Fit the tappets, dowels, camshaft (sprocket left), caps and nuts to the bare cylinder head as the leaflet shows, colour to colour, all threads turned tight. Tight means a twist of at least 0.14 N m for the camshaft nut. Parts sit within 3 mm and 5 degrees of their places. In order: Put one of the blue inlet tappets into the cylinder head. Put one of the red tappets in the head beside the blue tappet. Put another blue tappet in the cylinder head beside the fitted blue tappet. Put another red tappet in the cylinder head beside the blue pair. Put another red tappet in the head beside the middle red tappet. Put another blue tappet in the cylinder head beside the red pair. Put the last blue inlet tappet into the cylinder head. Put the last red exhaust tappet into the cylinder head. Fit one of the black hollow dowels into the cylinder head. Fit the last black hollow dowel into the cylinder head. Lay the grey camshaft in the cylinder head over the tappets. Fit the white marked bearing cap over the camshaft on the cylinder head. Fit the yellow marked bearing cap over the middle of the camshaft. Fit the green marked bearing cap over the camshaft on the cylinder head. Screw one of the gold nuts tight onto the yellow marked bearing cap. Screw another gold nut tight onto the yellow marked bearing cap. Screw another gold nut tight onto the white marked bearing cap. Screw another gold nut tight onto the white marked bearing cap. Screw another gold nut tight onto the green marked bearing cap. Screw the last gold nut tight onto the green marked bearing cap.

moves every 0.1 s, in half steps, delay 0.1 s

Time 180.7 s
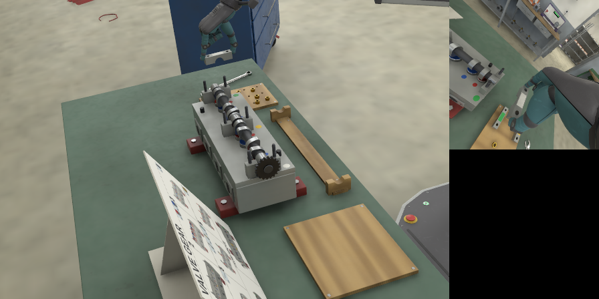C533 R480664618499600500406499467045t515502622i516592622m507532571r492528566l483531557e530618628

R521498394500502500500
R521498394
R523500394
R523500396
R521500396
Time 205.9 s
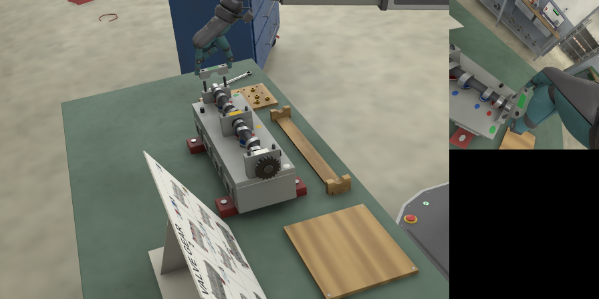C533 R475665599500600500404500471046t515501622i515590622m507532570r492529565l483531557e526618611

R498512500
R498508500
R498506502
R498506502
R498512502
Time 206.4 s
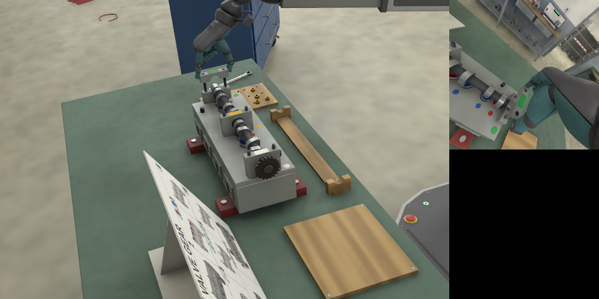C533 R475668599500600500404500470046t515501622i515590622m507532570r492529565l483531557e526621611

R498518500
R498522500
R500524500
R500526500
R500522500
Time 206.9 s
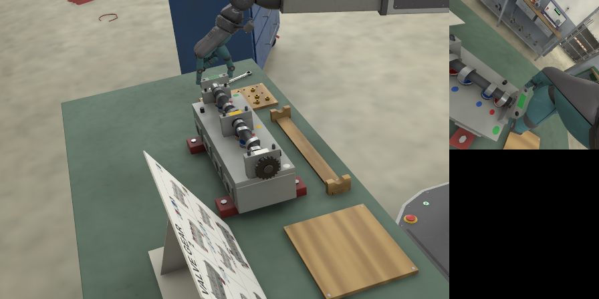C533 R475673599500600500404500470046t516500622i515590622m507532570r492529565l483531557e526625612

R500512500
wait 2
Rt500511500i500492501r500500499
Rt500499500i501500500r500500499
Ri500501500r499500500
R498500500t500499500r499500500
R498492500t500499500i499500500r500500499
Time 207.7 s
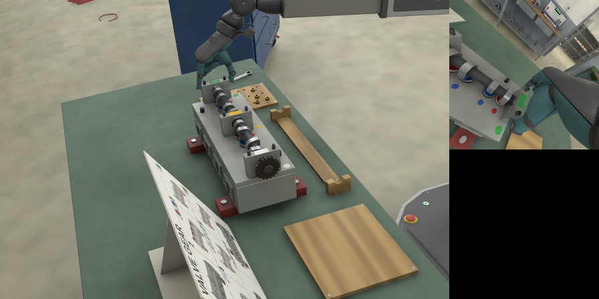C533 R475676599500600500404500470049t516499622i515592622m507532570r492529565l483531557e526628612

R498484500t500499500i500501500r500500499
R500478500t500495500i500504499m500500501r501500500l500500501
R500476500t500491500i501509498m500501508r500500503l500500502
R498470500t500494500m500501511r500502509l500500509
R498466500t500499500m500502511l500500506
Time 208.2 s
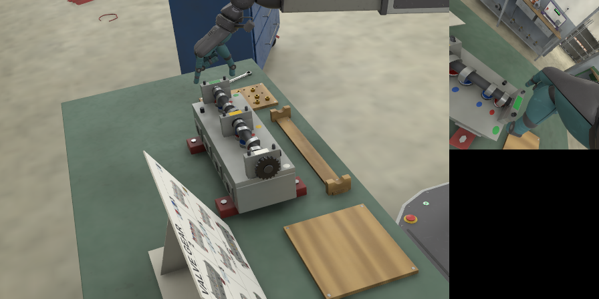C533 R475671599500600500404500470059t515492622i515598620m507533574r492529567l482531558e526624611

R500478500i500501500m500503508l500501509
R500492500m500503506r499501505
Rr499501503l500501502
Rr500501503l500501502
Rr500500501l500501502
Rm499500501r500500501l500501503
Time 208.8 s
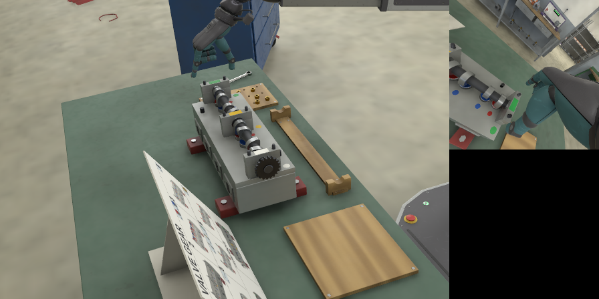C533 R475667599500600500404500470061t516492622i515601619m507536586r491531578l482532568e526620611

R498502502e500500500
Re500498500
R500502500l500500501e500498498
Re502498498
R500502500e500498500
Re502494498
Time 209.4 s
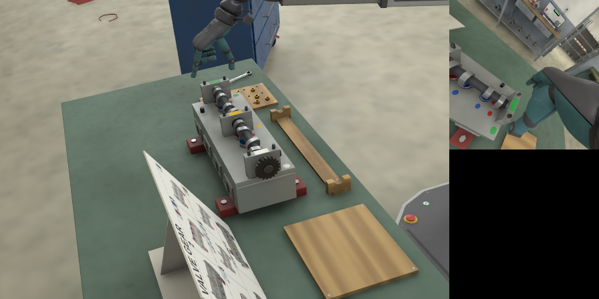C533 R475667599500600500404500470061t516492622i515601619m506536587r491531578l482532570e526619611

Re502494500
Re502496500
Re502496500
R500498500e502494500
Re502494500
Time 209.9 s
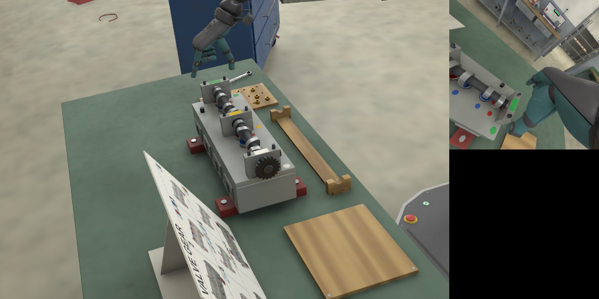C533 R475667599500600500404500470061t516492622i515601619m506536587r491531578l482532570e526618611

hold
Re500498500
hold
hold
hold
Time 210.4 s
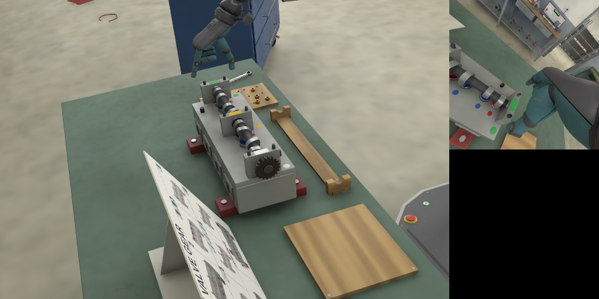C533 R475667599500600500404500470061t516492622i515601619m506536587r491531578l482532570e526617611

hold
hold
R502498502 B501500500
R506498503 B503500500
R508500503 B505500500
R509502505 B507500500
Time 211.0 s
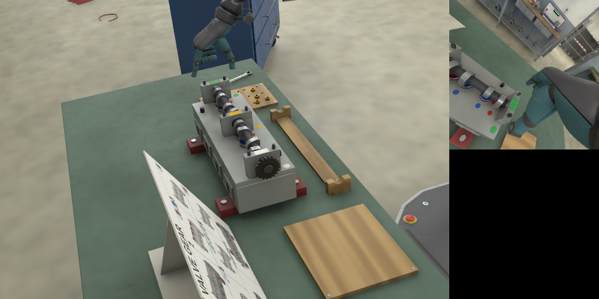C533 R476666599500600500404500470061t516492622i515601619m506536587r491531578l482532570e526617612

R515502506 B508501500
R519500506 B510501500
R521500509 B512500500
R521502511 B513500500
R525500511 B513501500
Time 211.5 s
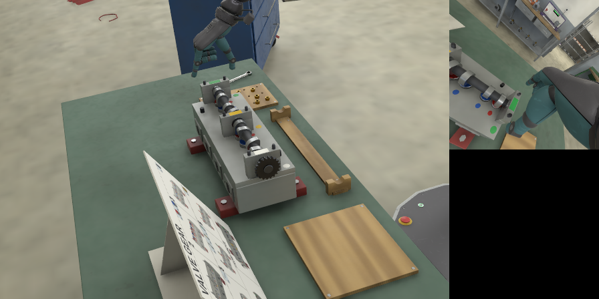C533 R475667599500600500404500471061t516492622i515601619m506536587r491531578l482532570e526617611

R527498509 B514501501
R529500510 B516501501
R529502510 B516501500
R527502509 B516500500
R529500512 B516500500
